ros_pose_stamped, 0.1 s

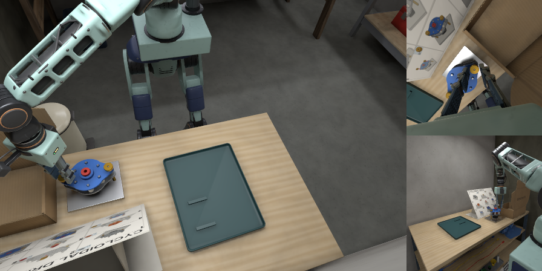R 519 -376 118, 0 0 -100, -53 -85 0, 31. Base. Camera 905 -142 806, -51 21 -83, 27 96 8
pose: {position: {x: 0.5194, y: -0.3761, z: 0.1176}, orientation: {x: -0.961, y: 0.277, z: -0.002, w: 0.002}}
gripper: {position: 0.0307}
base: {forward: 0.0000, left: 0.0000, turn_left: 0.000}

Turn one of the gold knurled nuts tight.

pose: {position: {x: 0.5189, y: -0.3774, z: 0.1176}, orientation: {x: -0.999, y: 0.045, z: -0.002, w: 0.002}}
base: {forward: 0.0000, left: -0.0001, turn_left: 0.000}
